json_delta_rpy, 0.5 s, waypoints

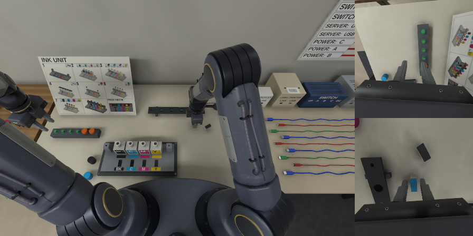R 471 -86 829, 0 0 -100, -100 -6 0, 29. L 378 527 974, 0 0 -100, 99 -17 0, 32. Base. Head 0 57. Camera 43 2 1544, 54 0 -84, 0 -100 0

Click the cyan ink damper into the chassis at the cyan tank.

{"right": {"position": {"x": 0.1, "y": -0.2, "z": 0.8}, "rotation": {"roll": -0.1, "pitch": 0.1, "yaw": 0.0}, "grip": 0.00}, "left": {"position": {"x": 0.1, "y": 0.0, "z": 0.0}}}
